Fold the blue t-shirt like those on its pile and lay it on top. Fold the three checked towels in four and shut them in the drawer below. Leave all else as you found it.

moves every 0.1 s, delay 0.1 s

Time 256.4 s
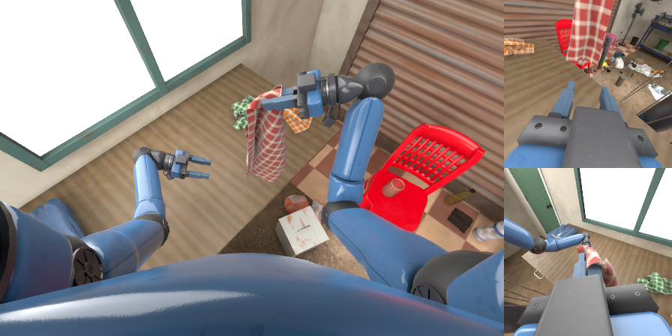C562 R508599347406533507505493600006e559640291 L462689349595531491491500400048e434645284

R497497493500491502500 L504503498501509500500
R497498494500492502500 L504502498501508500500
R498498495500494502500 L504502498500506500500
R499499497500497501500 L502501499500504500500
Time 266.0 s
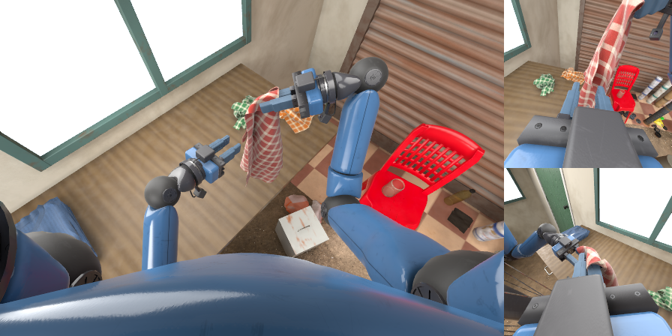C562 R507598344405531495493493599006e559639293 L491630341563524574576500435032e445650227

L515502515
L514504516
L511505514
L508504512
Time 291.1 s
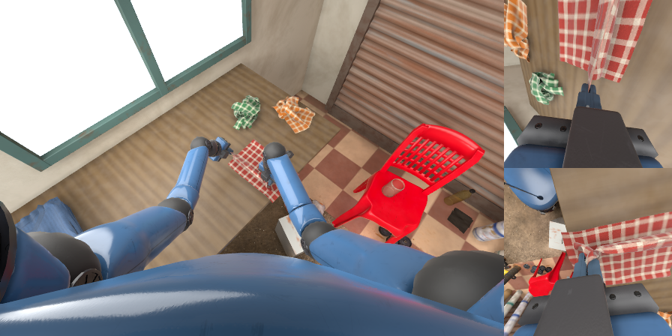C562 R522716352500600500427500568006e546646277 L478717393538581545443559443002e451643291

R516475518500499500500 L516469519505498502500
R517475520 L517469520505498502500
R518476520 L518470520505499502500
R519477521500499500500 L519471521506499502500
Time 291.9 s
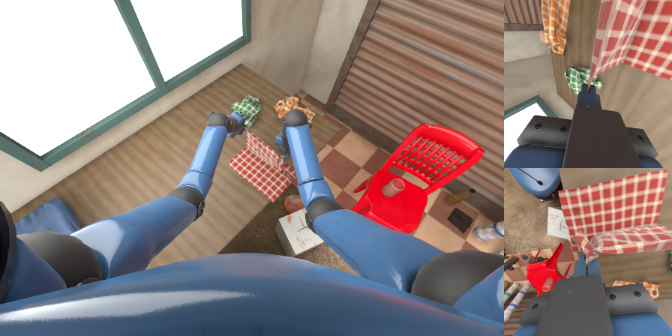C562 R539697370500600500425500566006e550638293 L495693411530575559441564450002e460636300

R526487529 L526484529504499502500
R526488529 L526486529504499503500
R524489527 L524488528503498503500
R518492520 L519490521503498502500
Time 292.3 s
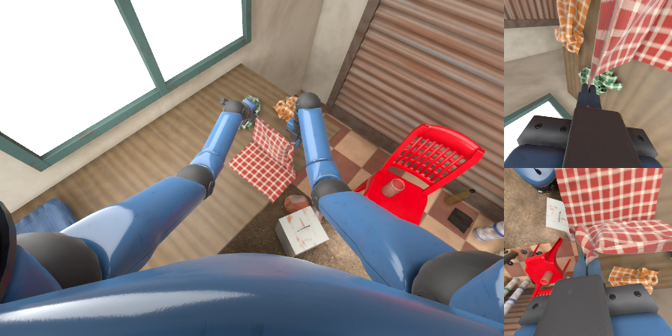C562 R550691383500600500425500566006e554630304 L506686424526572564440564452002e469622314

R511495512 L511494513503499502500
R504501503 L503502503
R498508498 L497508497501500499500
R494513494 L493514493
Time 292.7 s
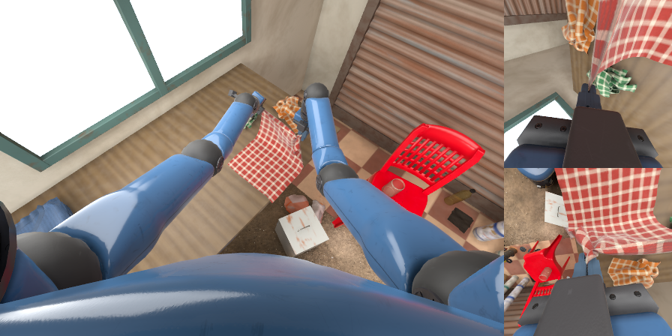C562 R554691387500600500425500566006e554627307 L510686428524571566439564453002e471616318

R492516492501500500500 L491518491499501498500
R491517490503500498500 L490520487498502498500
R489517487505501495500 L487519484497502498500
R485517482507501494500 L483519480496501498500
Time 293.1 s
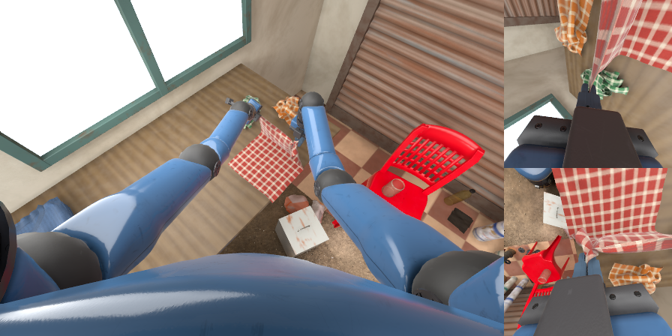C562 R551698383502600503425500566006e552633301 L506694423527572565440565453002e468622314

R481517478507501494500 L480519478496501497500
R480517478507501494500 L480521477497501497500
R482518479507501494500 L481522478497502497500
R483521481507500494500 L482523480496502497500
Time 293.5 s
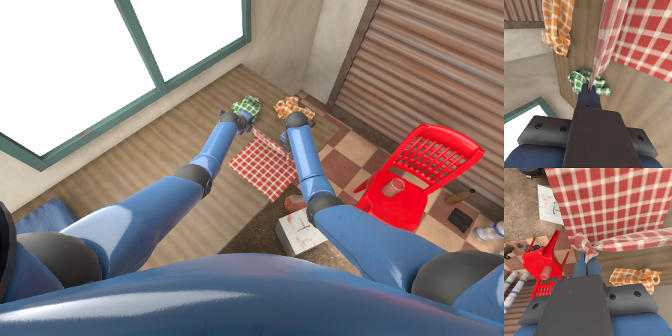C562 R543706375512598513426500567006e548642287 L498703415531574560442564450002e461632306

R484522482507500493500 L483524481496502497500
R485522483507501493500 L484524482497501497500
R485522483507501494500 L485524482497501497500
R485520483507500494500 L484523483497502498500
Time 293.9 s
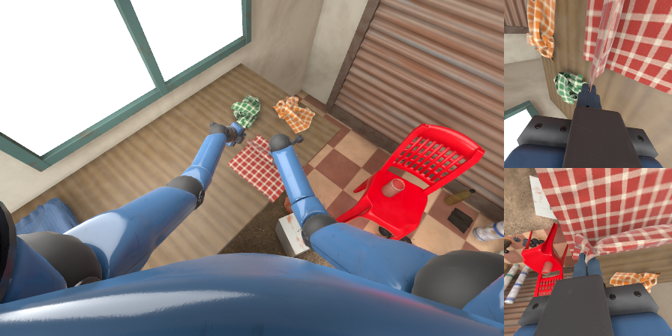C562 R536715367522595523427500568006e545646277 L490713406535576555443564448002e456635302

R486518484507500494500 L485521483497502498500
R487516485507500495500 L486518484497501497500
R487515486506500495500 L486517485498501497500
R488514487505500495500 L487516486498501498500
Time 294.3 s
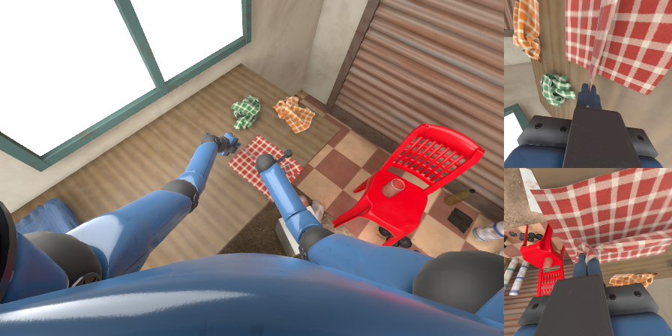C562 R530723360530589533427500568006e543648271 L484722399540576551445564447002e453637301

R489512489505500495500 L488515486
R490510489505500496500 L488513487499501499500
R490509489505500496500 L489512488498501498500
R491509490504500496500 L490510490
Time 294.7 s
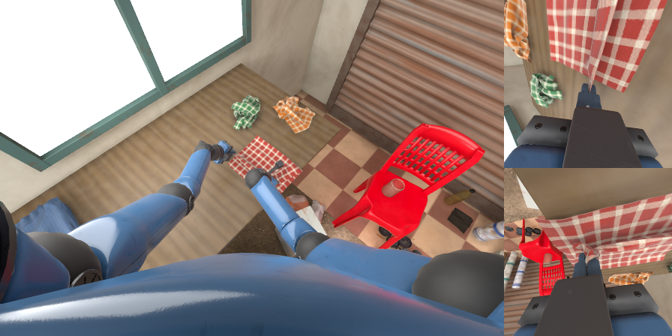C562 R525728355537584540427500568006e541648268 L478729393542577548445564446002e450637300

R492508492503500497500 L491509491499500498500
R493506493503500497500 L492509491
R494505494503500497500 L493507493499501499500
R496503496 L496504495
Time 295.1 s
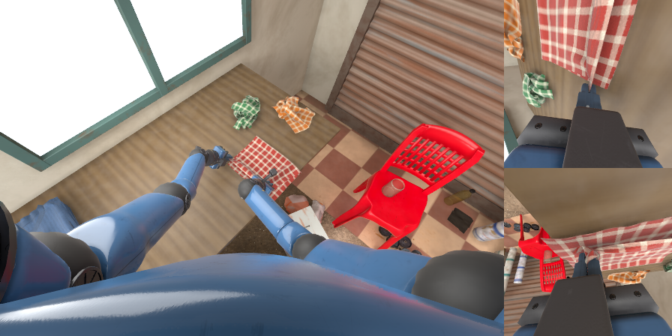C562 R521732352541580544427500568006e538648268 L474733389544577547447564445002e448637300

R499500498501500500500
hold
R500500500
hold
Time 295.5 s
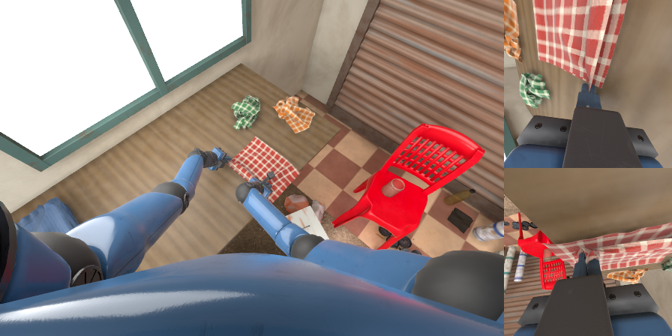C562 R521732351542579545427500568006e538648268 L474734388545577546446564445002e448637300

hold
R498499497497500502500 L499500499
R495498494495500504500 L498501498500500501500
R493498493493500507500 L497501497500500502500
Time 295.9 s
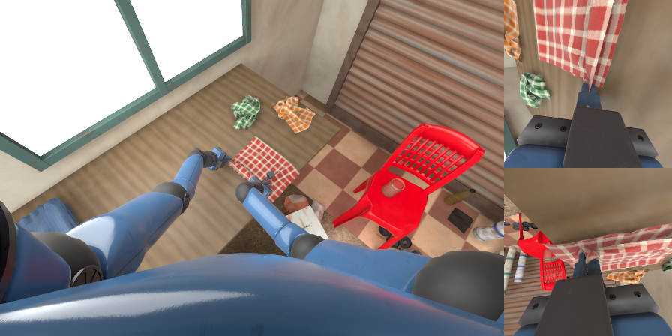C562 R520732350540581543427500568006e539648267 L473734388544577546446564445002e448638299

R493499492491500508500 L497500496500500503500
R493499492490500509500 L496501496500501503500
R492500492490500509500 L496502496500501503500
R493501492489501510500 L496502496500500503500
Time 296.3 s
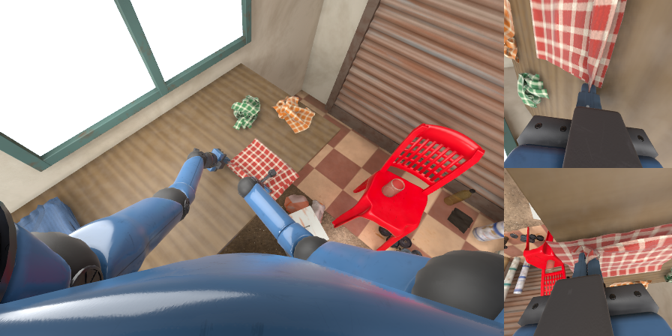C562 R516731347529590532427500568006e540649267 L472734387542579546443562446002e448640296

R494502493488501511500 L496503495500500503500
R494502494488500511500 L496503495500501503500
R494503495489499510500 L496504495500501503500
R496504496491500508500 L497504496
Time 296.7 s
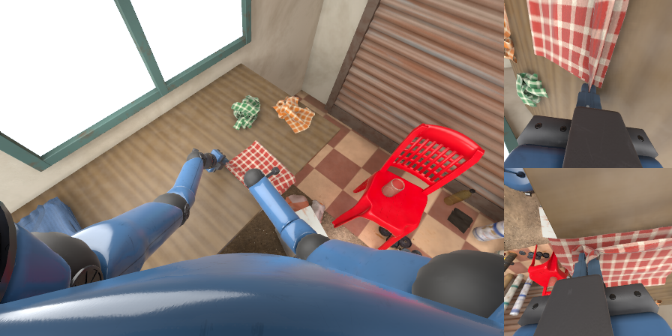C562 R514732344514598515427500568006e542648270 L470734386539580546440560447002e448642293

R498504497493500507500 L497505496499500502500
R498502499496500504500
hold
R499500500499500500500 L499505498500501501500
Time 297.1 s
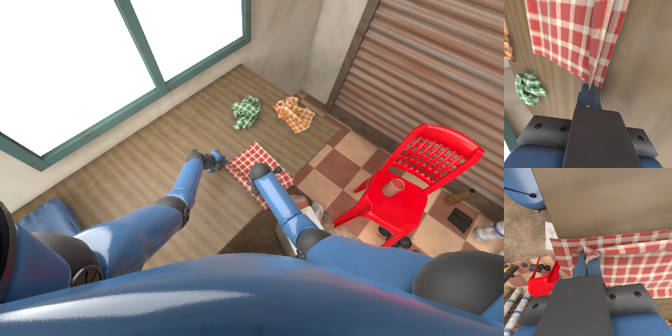C562 R512734343506600507427500568006e542647272 L469734385538580546440559446002e447642292

R500500500
hold
L499505498499500501500
hold
hold
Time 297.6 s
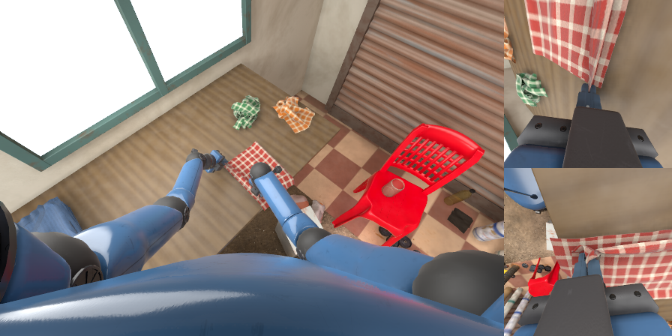C562 R513734343506600506427500568006e542647272 L469734385538580546439559447002e447642292

R500501501
hold
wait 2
R499495500500501500500 L499499498
R499490500500502500500 L499494497500500502500
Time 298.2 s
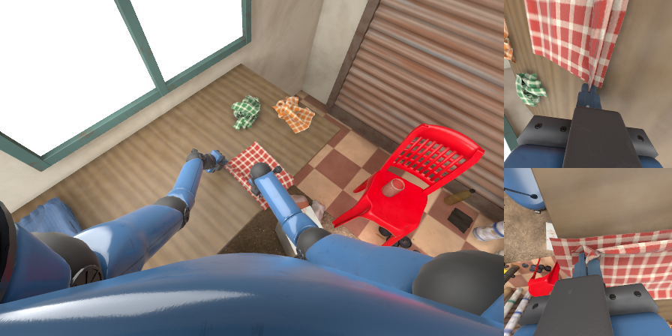C562 R513734343506600506427500569006e542647272 L469734385538580546439559447002e447643291

R498490499501503500500 L499491498501499502500
R497493497502503499500 L498492498502499501500
R494497493503502497500 L495495495
R491500490503502496500 L493498493503500500500
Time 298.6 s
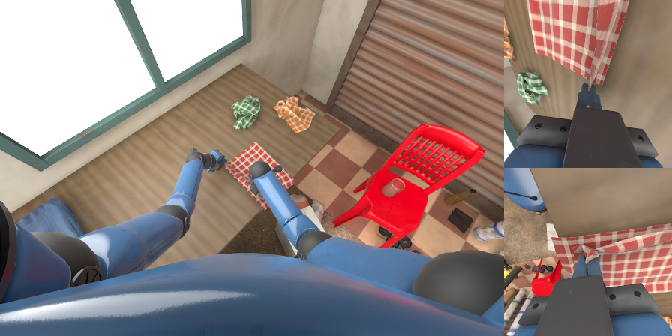C562 R512730342507599508430500571006e542648269 L468731384535581548438558447002e448645285

R488502489503502497500 L491501492
R488502490502502497500 L492501493502499500500
R493502494 L495500496
R498500498501500500500
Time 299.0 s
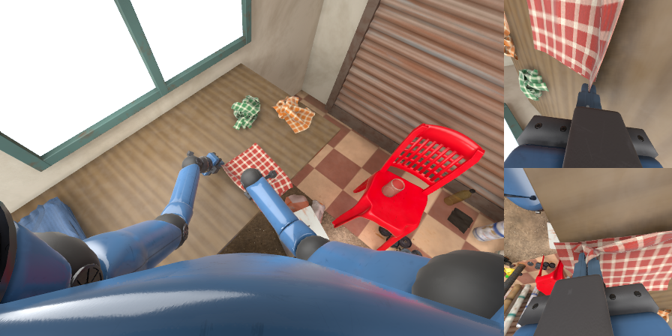C562 R507731338513599511432501573006e541649267 L465731381535579550439560449002e447647280

R500500500
L501500500
hold
hold
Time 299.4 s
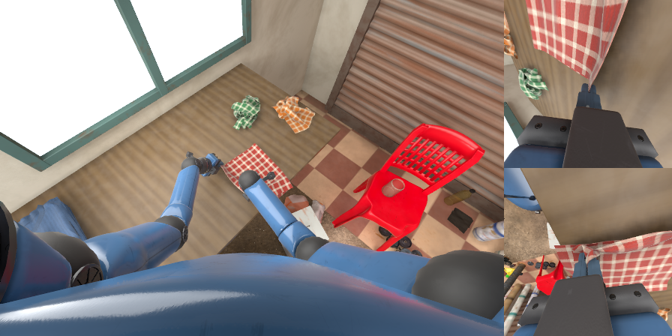C562 R507731337512599512432500573006e541649266 L465731380535579550439560449002e447647280

R504491503499501500500 L504491504501501500500
R508483506498501501500 L509481508
R510480508498501502500 L513476510502500501500
R512479509498501502500 L514475511
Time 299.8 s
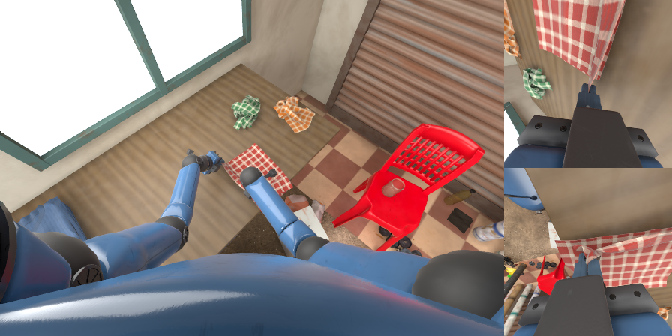C562 R509726339511599510432500574006e543649267 L468726383535579551438560450002e448648279

R513478510498501502500 L515474512502500501500
R513477511498501502500 L516473514503500501500
R513477512498501502500 L516473514503500501500
R515476513498501502500 L517472515502501501500
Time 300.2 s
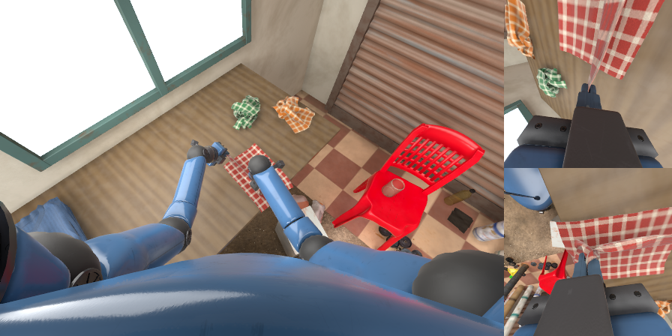C562 R515716344508599507434500575006e544649268 L474715388533577554437561452002e450647280

R517476513498501503500 L519472516502501501500
R518477514498501503500 L520473517503500501500
R519478516497501503500 L522474517503500502500
R520479516497501503500 L522475518503500502500
